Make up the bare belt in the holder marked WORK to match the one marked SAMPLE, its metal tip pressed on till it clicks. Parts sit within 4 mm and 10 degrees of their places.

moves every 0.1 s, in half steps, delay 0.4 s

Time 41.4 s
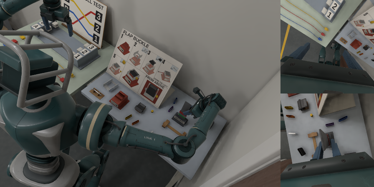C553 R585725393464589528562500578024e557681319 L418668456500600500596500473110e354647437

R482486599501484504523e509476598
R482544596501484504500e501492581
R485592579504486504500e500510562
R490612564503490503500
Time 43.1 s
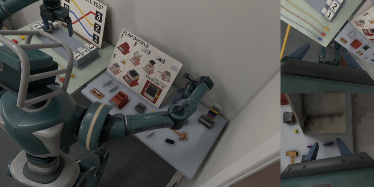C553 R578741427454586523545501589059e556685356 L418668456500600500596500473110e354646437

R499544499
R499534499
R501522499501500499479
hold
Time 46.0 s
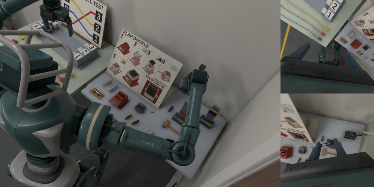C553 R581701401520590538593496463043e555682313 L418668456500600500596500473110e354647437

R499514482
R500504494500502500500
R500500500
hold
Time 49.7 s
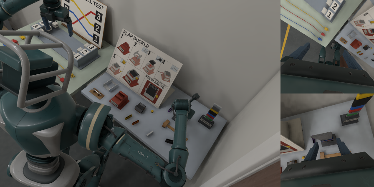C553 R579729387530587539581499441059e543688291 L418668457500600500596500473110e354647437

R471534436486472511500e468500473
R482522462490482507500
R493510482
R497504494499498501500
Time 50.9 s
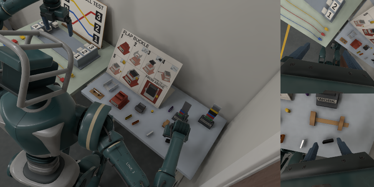C553 R565741360507596527596500473062e529690277 L418668456500600500596500473110e354647437

R500530500500500500479e500508500
R499514501
R500506500
hold
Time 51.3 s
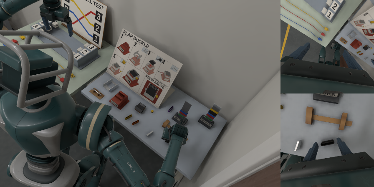C553 R565751359507596527596500473062e529689277 L418668456500600500596500473110e354647437

hold
hold
R500500500500500500496
hold
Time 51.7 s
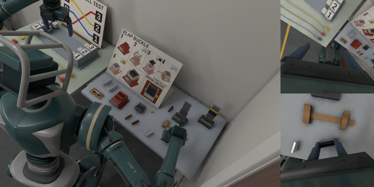C553 R565753360507596527596500473044e529690277 L418668456500600500596500473110e354647437

hold
R500484500
R499464501
R493432507e501496501
R487408515500502500500e508496509
R477394531500506500500e524492521
R473392546499510501500e542488534
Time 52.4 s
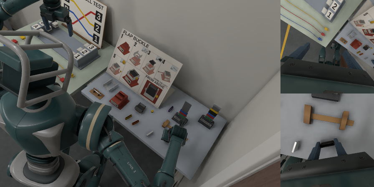C553 R565749360507596527596500473044e529690277 L419668456500600500596500473110e354647437

R490394561499516501500e563484558
R518400572500524500500e576480580
R552416578500530500500
R574432578500534500500
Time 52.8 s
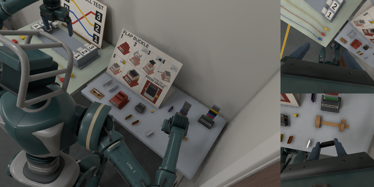C553 R561728365508596526595500469044e533688280 L418668456500600500596500473110e354647437

R582448574500534500500
R577460570501532499500
R556484554501520499500
R534504537500510497500
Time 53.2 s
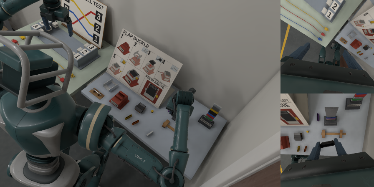C553 R567711378512596524589500454044e545685293 L418668456500600500596500473110e354647437

R515510518
hold
hold
hold
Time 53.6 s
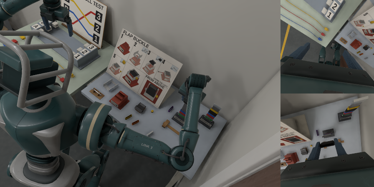C553 R581705391516596522579501439044e554681311 L418668457500600500596500473110e354647437

hold
R504502504
R508504509
R510506510
R507506507
R503506503
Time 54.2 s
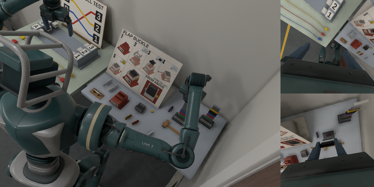C553 R582706393517596521578500438044e555680313 L418668456500600500596500473110e354647437

R500508500
R500512500
R500516500
R500524500
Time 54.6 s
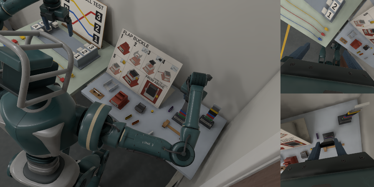C553 R584707394517596521578500438044e555680315 L418668456500600500596500473110e354647437

R500532500
R500544500
R501554499
R500560497
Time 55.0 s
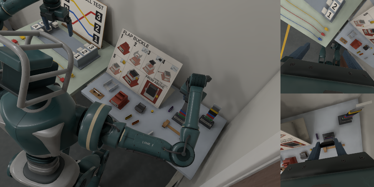C553 R584710394517596521578500438044e555680314 L418668456500600500596500473110e354647437

R499556499
R499542499
R500526500500500500516
R500514500
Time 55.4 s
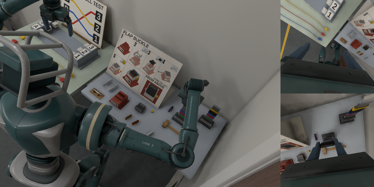C553 R584720394517596521578500438044e554680311 L418668456500600500596500473110e354647437

hold
hold
hold
hold
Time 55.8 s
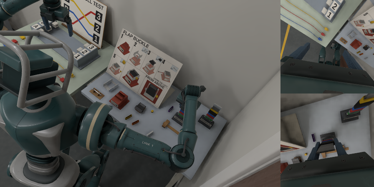C553 R584728394517596521578500438052e554680310 L418668456500600500596500473110e354647437

hold
R507486507
R513470518
R515448538500498500500
R510436555497492500500
R470452569493478499500
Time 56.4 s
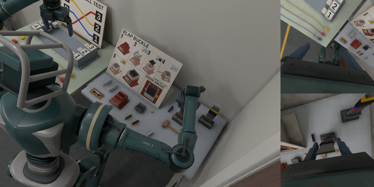C553 R584728394517596521578500438060e554680310 L418668456500600500596500473110e354647437

R423478570490462499500
R389494547487450498500e505494542
R375500519486442500500e501492521
R370500499486440500500e500494511
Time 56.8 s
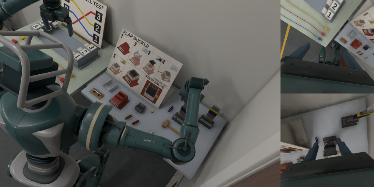C553 R586718401516596521580500440060e557680319 L418668456500600500596500473110e354647437

R369502489487438501500e500498514
R367502488489438503500e500498520
R367502485489438506500e501494527
R369510481489436506500e503494528
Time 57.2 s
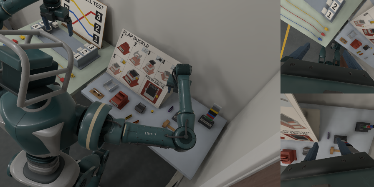C553 R566715411511598517595494470060e558679329 L418668456500600500596500473110e354646437

R376526474491440506500
R391554464493448504500
R411578453494456506500
R438592449497468506500
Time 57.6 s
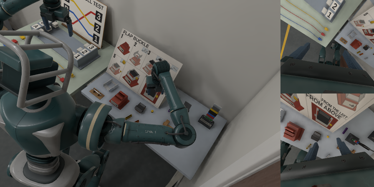C553 R538715409504599512599494515060e559678333 L418668456500600500596500473110e354647437

R458592449499478504500
R473570462497488503500
R483546474499492501500
R492522489
